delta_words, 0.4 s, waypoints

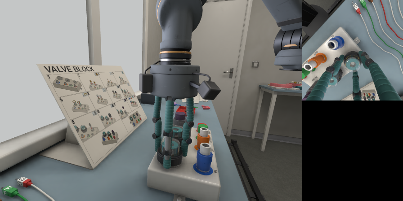R 50 194 314, 1 100 0, -26 0 -96, 57. Camera 269, 1 22 97, 100 -3 0

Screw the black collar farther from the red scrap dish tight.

R cw 17 close 9
